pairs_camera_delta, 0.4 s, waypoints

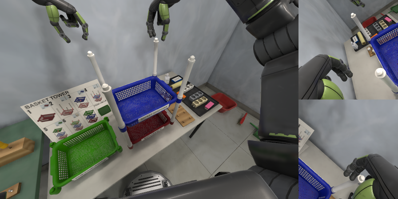R 34 -257 398, 1 68 73, -64 -56 52, 46, tips 15 17 124, 24 77 125, 6 77 125, -10 40 66, -21 39 59. L -286 -242 388, 0 68 73, -76 47 -44, 45, tips 15 -17 124, 23 -77 125, 6 -77 125, -10 -40 66, -22 -39 60. Base. Head -10 47. Camera 693, 0 -68 -74

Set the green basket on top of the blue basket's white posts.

R: position x=-5 y=+2 z=-5 rotation rx=+0.3 ry=+0.1 rz=-0.2 grip=+1 thumb thumb_x=+0 thumb_y=+0 thumb_z=+0 index index_x=+0 index_y=+0 index_z=+0 ring ring_x=+0 ring_y=+0 ring_z=+0 little little_x=-1 little_y=+0 little_z=-1 | L: position x=-5 y=+3 z=-4 rotation rx=+0.3 ry=+0.1 rz=-0.2 grip=+1 thumb thumb_x=+0 thumb_y=+0 thumb_z=+0 index index_x=+0 index_y=+0 index_z=+0 middle middle_x=+0 middle_y=+0 middle_z=+0 ring ring_x=+0 ring_y=+0 ring_z=+0 little little_x=+0 little_y=+0 little_z=-1 | base forward=-46 left=+63 turn_left=-1.0
